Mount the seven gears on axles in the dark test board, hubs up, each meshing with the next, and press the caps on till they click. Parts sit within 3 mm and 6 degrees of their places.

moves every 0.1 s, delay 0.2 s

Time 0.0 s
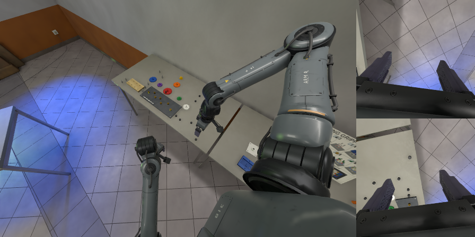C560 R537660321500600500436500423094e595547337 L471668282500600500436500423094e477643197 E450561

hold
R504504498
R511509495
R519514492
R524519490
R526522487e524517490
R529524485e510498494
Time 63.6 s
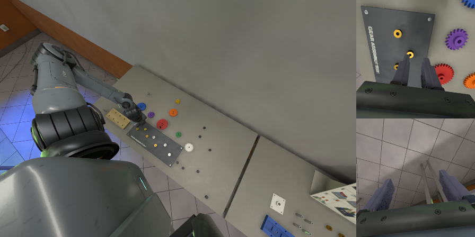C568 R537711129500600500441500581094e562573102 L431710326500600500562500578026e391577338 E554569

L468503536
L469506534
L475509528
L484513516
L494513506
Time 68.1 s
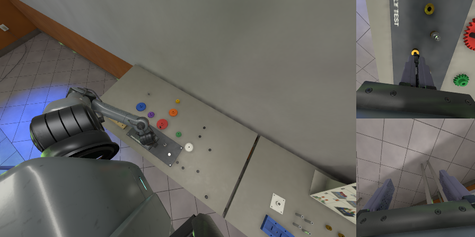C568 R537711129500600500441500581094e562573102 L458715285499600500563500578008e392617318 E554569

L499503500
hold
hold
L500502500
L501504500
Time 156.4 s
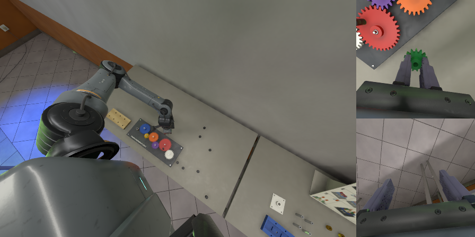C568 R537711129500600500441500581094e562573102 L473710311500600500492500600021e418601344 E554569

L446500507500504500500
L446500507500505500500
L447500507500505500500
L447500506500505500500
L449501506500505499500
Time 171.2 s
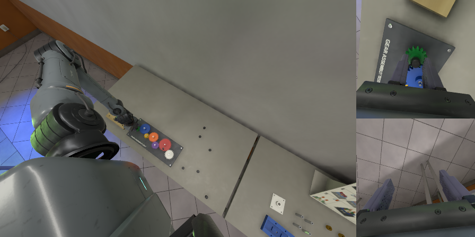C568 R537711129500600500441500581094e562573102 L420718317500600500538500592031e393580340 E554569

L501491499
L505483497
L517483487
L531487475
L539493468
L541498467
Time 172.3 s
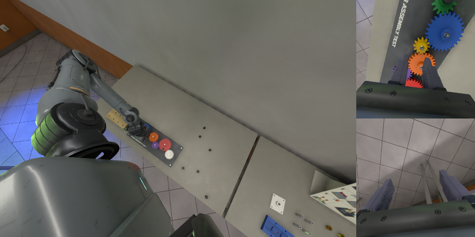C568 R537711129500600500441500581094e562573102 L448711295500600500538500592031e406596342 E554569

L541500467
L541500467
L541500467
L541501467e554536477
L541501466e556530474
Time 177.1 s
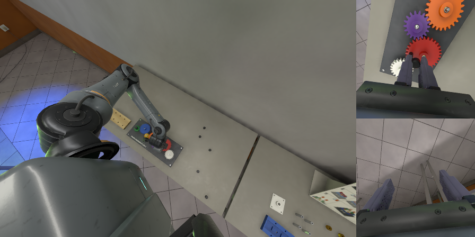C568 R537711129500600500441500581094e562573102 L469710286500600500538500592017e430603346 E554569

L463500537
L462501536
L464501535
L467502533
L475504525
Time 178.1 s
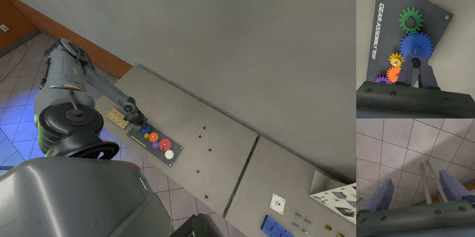C568 R537711129500600500441500581094e562573102 L437713316500600500538500592017e399582343 E554569

hold
hold
hold
L498501500
L496502501
L495502502
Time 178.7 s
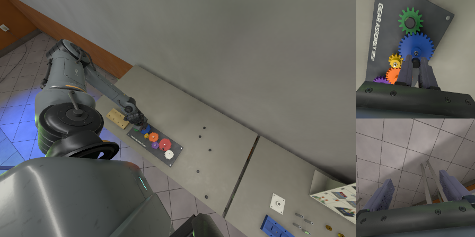C568 R537711129500600500441500581094e562573102 L437713316500600500538500592017e399582343 E554569

L495501503
L497502502
L499504500
L500506500
L500506500
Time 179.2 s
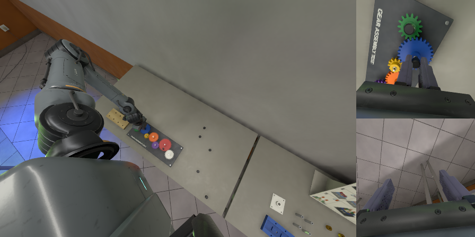C568 R537711129500600500441500581094e562573102 L435715317500600500538500592017e399582343 E554569

L500505500
L500505500
L500505500
L500505500
L500505500
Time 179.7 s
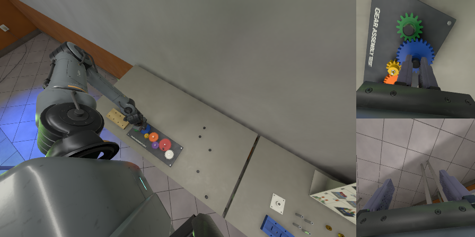C568 R537711129500600500441500581094e562573102 L435718317500600500538500592017e401584343 E554569

L500506500
L500507500
L500499499
hold
L500500500
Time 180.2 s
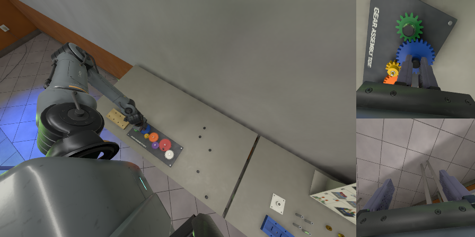C568 R537711129500600500441500581094e562573102 L435718317500600500538500592017e401584343 E554569

hold
hold
hold
L500500500500500500513
hold
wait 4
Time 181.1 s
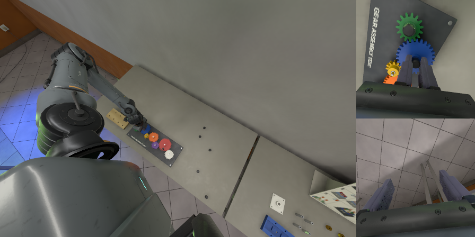C568 R537711129500600500441500581094e562573102 L435718317500600500538500592030e401585343 E554569

L501495500
L503486500
L513482499
L530485496
L544491494
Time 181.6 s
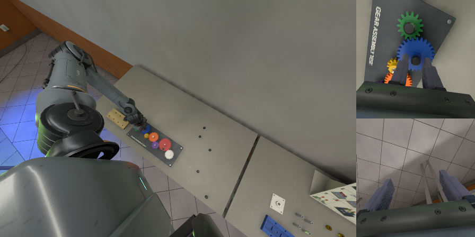C568 R537711129500600500441500581094e562573102 L436714317500600500538500592030e399582343 E554569

L550497493
L550499493
L550500493
L550500494e544519506
L550500494e545517504
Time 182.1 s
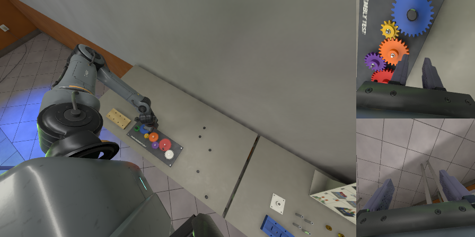C568 R537711129500600500441500581094e562573102 L464711313500600500538500592030e416592347 E554569

L550500494e545516501
L550500493e545515498
L550500493e545513496
L550500493
L550500493
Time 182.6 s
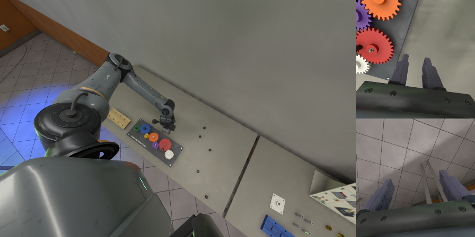C568 R537711129500600500441500581094e562573102 L493711310500600500538500593030e441601347 E554569

L550500493
L550500493
L550500494
L550501494
L549505493e542503479
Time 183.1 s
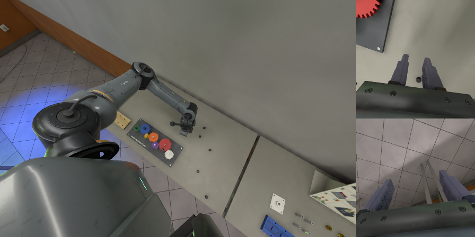C568 R537711129500600500441500581094e562573102 L518711306500600500538500593030e465606340 E554569

L544514494
L536524496
L522528497
L509525498
L501517500
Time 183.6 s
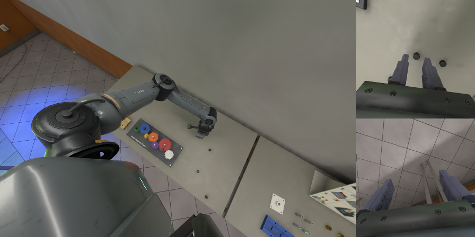C568 R537711129500600500441500581094e562573102 L542720303500600500538500593030e484611326 E554569

hold
hold
hold
hold
L501507501
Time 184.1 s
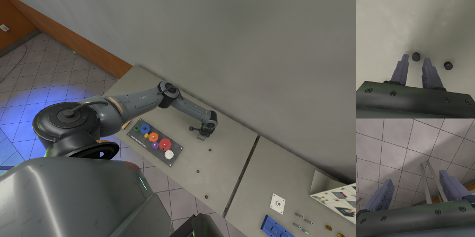C568 R537711129500600500441500581094e562573102 L543724303500600500538500592030e485613324 E554569

L501514501
L500515499
L500513500
L500508501
hold
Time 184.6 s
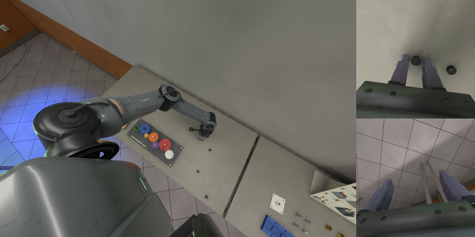C568 R537711129500600500441500581094e562573102 L543730304500600500538500593030e487616320 E554569

hold
L500500501500500500469
hold
hold
hold
hold
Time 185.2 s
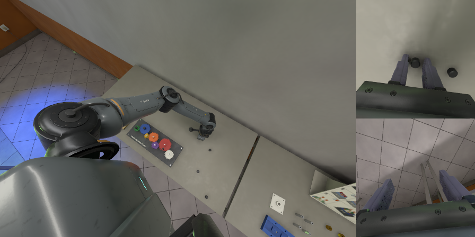C568 R537711129500600500441500581094e562573102 L543731304500600500538500592019e487616320 E554569

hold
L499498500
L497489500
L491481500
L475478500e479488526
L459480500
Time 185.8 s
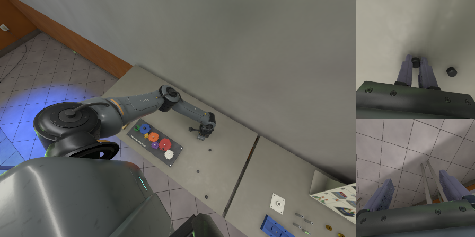C568 R537711129500600500441500581094e562573102 L541726304500600500538500592018e484614324 E554569

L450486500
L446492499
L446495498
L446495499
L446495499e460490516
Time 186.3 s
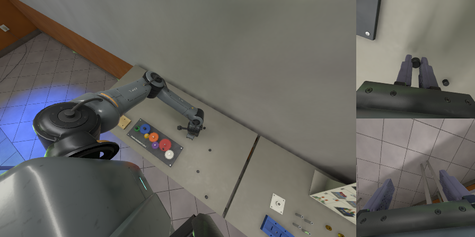C568 R537711129500600500441500581094e562573102 L514719303500600500538500592018e462610339 E554569

L446495500e460488514
L446495500e457488512
L445495499
L446494499
L446494499
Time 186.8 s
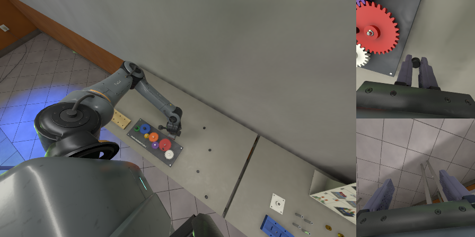C568 R537711129500600500441500581094e562573102 L487717303500600500538500592018e438604346 E554569

L447495500
L446495500
L449495499
L453495499
L463496500
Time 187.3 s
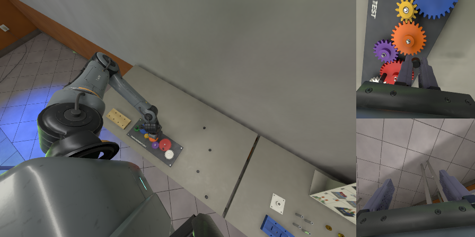C568 R537711129500600500441500581094e562573102 L454713302500600500538500592018e413593346 E554569

L475498500
L488502500
L497505500
hold
hold
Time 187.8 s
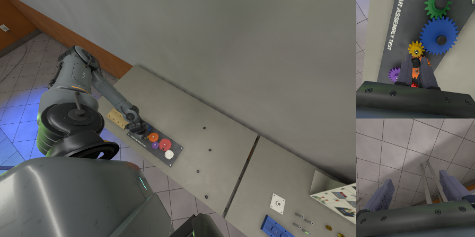C568 R537711129500600500441500581094e562573102 L442713302500600500538500592018e404588344 E554569

hold
L499501500
L497502501
L495502502
L495501503
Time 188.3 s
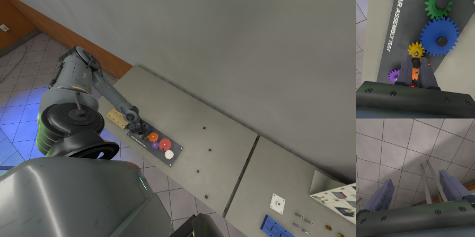C568 R537711129500600500441500581094e562573102 L441714302500600500538500592018e404588344 E554569

L496502502
L498504501
L500505500
L501505500
L500505500e506503502
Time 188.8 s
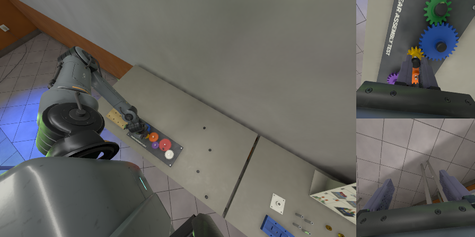C568 R537711129500600500441500581094e562573102 L440715303500600500538500592018e403589343 E554569

L500505500
L501505500
L500506499
L500505500
L500505500
